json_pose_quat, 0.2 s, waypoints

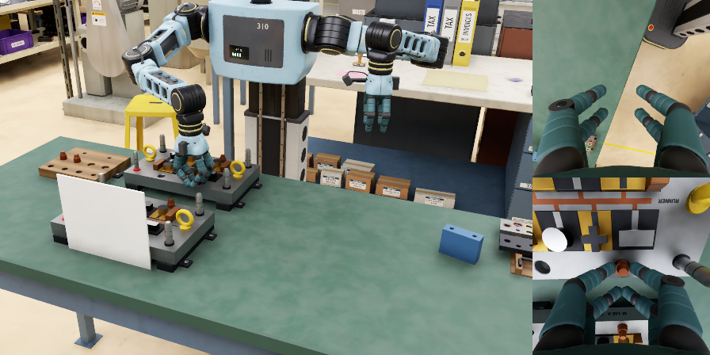R 515 4 68, 1 2 -100, 0 100 2, 16, tips 19 -14 131, 19 18 132, -19 7 129, -19 -6 128. L 308 423 218, 0 1 -100, -95 -30 0, 38, tips 19 27 131, 19 -27 131, -19 -27 131, -19 28 131. Base. Camera 1655 651 717, -84 -33 -44, -37 93 1
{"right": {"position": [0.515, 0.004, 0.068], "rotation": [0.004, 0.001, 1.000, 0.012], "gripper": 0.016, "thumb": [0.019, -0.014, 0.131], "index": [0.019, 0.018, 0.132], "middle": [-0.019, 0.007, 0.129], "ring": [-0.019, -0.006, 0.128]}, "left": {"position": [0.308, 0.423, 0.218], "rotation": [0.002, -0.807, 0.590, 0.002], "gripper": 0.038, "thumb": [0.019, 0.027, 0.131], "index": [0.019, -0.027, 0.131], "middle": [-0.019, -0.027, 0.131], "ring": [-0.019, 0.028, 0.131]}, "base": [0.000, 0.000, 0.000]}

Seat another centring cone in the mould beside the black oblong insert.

{"right": {"position": [0.515, 0.003, 0.079], "rotation": [0.005, 0.002, 1.000, 0.013], "gripper": 0.023, "thumb": [0.019, -0.019, 0.131], "index": [0.019, 0.022, 0.132], "middle": [-0.019, 0.012, 0.129], "ring": [-0.019, -0.011, 0.128]}, "left": {"position": [0.308, 0.423, 0.219], "gripper": 0.039, "index": [0.019, -0.028, 0.131], "ring": [-0.019, 0.027, 0.131]}}
